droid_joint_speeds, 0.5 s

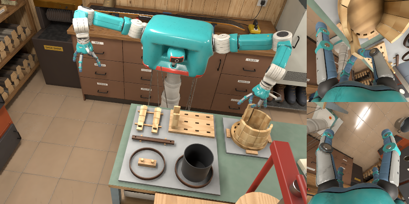R joints 97 85 -73 92 -71 104 -60, 441 -422 291, -1 -1 -100, -1 -100 1, 126, tips 0 -73 123, 72 0 123, 0 72 123, -72 0 123. L joints 94 107 -95 107 -64 76 36, 382 477 182, 9 -20 -98, 93 37 1, 5, tips 0 9 121, 84 0 118, 0 -10 122, -76 0 121. Torso joints 464. Base. Camera 1431 164 1060, -71 -15 -69, -25 97 5

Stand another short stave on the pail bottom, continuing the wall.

[0.00, 0.00, 0.00, 0.00, 0.00, 0.00, 0.00, 0.00, 0.000, 0.000, 0.000, 0.000, 0.000, 0.000, 0.000, 0.000, 0.000, 0.000, 0.000, 0.000, -0.03, 0.00, -0.02, -0.03, 0.02, -0.02, -0.05, 1.00, 0.000, 0.000, 0.000, 0.000, 0.000, 0.000, 0.000, 0.000, 0.000, 0.000, 0.000, 0.000, 0.000, 0.000, 0.000, 0.000]
